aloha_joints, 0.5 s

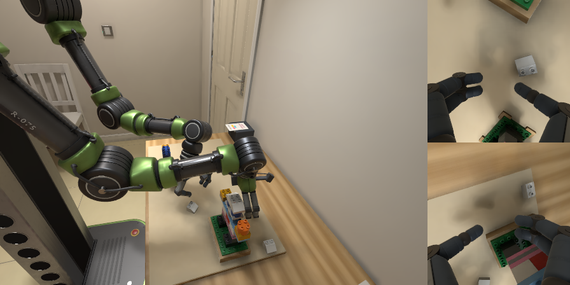R joints 2 22 78 23 -89 96, 637 -244 69, 10 -30 -95, -17 -94 28, 48, tips 0 -33 130, 12 32 131, -12 32 131. L joints -36 20 78 29 -104 68, 485 -116 55, 23 -1 -97, -86 -48 -20, 48, tips 0 33 129, 12 -32 130, -12 -32 131. Torso joints 630. Base. Camera 409 -617 601, 21 81 -55, 97 -22 5
[-0.629, 0.354, 1.368, 0.512, -1.820, 1.184, 0.38, 0.000, 0.033, 0.129, 0.012, -0.032, 0.130, -0.012, -0.032, 0.131, 0.042, 0.387, 1.361, 0.396, -1.562, 1.670, 0.38, 0.000, -0.033, 0.130, 0.012, 0.032, 0.131, -0.012, 0.032, 0.131, 0.630, 0.000, 0.000, 0.000]

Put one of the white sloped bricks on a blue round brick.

[-0.668, 0.422, 1.230, 0.672, -1.626, 1.631, 0.38, 0.000, 0.032, 0.129, 0.012, -0.032, 0.130, -0.012, -0.032, 0.131, 0.047, 0.392, 1.353, 0.396, -1.548, 1.698, 0.38, 0.000, -0.033, 0.130, 0.012, 0.032, 0.131, -0.012, 0.032, 0.131, 0.630, 0.000, 0.000, 0.000]
